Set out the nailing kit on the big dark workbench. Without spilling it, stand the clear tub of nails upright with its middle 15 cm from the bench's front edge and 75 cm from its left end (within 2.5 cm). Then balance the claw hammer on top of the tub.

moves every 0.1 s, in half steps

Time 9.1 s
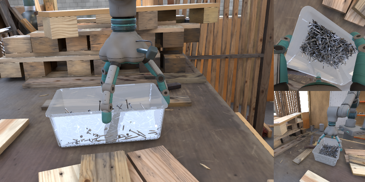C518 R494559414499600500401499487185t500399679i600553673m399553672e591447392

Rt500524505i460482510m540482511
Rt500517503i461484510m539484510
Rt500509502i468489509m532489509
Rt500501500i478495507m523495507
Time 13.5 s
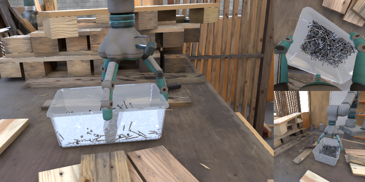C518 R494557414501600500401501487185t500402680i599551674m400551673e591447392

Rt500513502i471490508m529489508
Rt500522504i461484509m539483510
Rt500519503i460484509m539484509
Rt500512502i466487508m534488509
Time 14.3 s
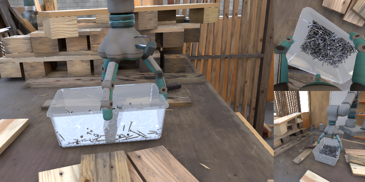C518 R494557414501600500401501487185t500405681i598550674m401550673e591447392

Rt500504501i479495507m521495507
Rt500519503i463485509m537485509
Rt500522504i460483509m539483510
Rm540484509
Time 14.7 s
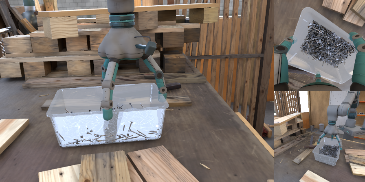C518 R494557414501600500401501487185t500408682i598550674m401550673e591447392

Rt500512502i466487508m534488509
Rt500504501i475493507m525493508
Rt500499500i482497506m518497506
Rt500495498i488500504m513500504
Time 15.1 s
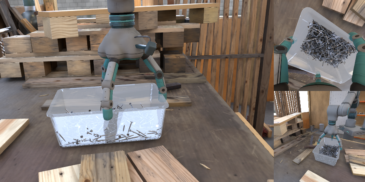C518 R494557414501600500401501487185t500407681i598550674m401550673e591447392

Rt500493498i491502503m510502503
Rt500505501i478494507m523495507
Rt500519504i462485509m538485510
R500498500t500521504i461484509m539484510
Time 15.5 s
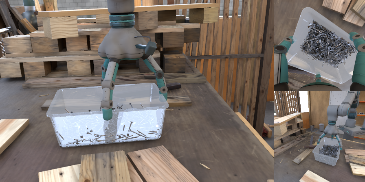C518 R494557414501600500401501487185t500408682i598550674m401550673e591447392

Ri461484509m539484510
Rt500511502i466487509m534487509
Rt500504501i476493508m524493508
Rt500497499i484498505m516497505
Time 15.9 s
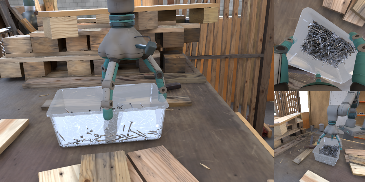C518 R494557414501600500401501487185t500408682i597550674m402550674e591447392

Rt500494498i488500504m512500504
Rt500492498i491502503m509502503
Rt500504501i479494507m522494507
Rt500520504i463485509m538485510
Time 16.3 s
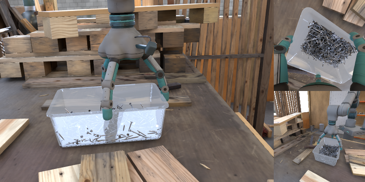C518 R494557414501600500401501487185t500402680i599551674m400551673e591447392

Rt500521504i461483509m539484510
Rt500516502i461484509m539484509
Rt500509502i469489509m531489509
Rt500501500i479495507m521495507
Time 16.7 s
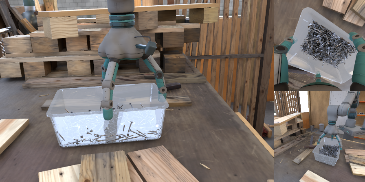C518 R494557414501600500401501487185t500408682i597549674m402550674e591447392

Rt500495499i486499505m514499505
Rt500492498i490502503m510502503
Rt500495499i488501504m512500504
Rt500509502i474492508m526492508
